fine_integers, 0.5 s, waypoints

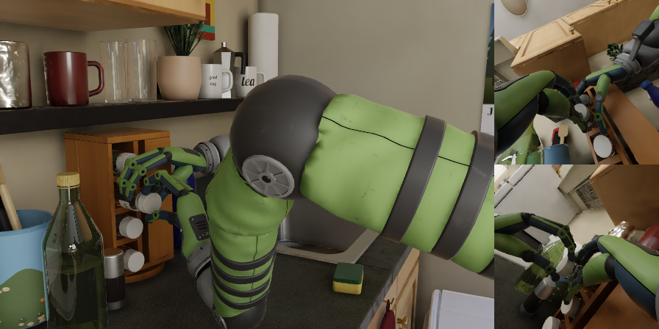R 854 29 168, 35 63 -69, 15 69 71, 58, tips 15 5 146, 23 77 144, 6 79 144. L 814 44 172, 98 -21 0, 0 2 -100, 37, tips 15 -17 147, 23 -69 144, 6 -69 144. Camera 283 655 388, 48 -86 -17, -87 -49 0
85416,2915,16820,4004,26308,10679,5787,1510,504,14562,2305,7731,14370,601,7851,14371,81435,4422,17233,-10845,13786,-13477,3654,1482,-1745,14699,2283,-6916,14397,573,-6881,14377

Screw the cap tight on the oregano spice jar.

85413,2928,16773,4005,26310,10675,3817,1518,1975,14700,2245,6630,14233,599,7251,14281,81432,4443,17252,-10834,13779,-13484,2203,1674,-3607,14755,2116,-5482,13994,594,-6136,14176
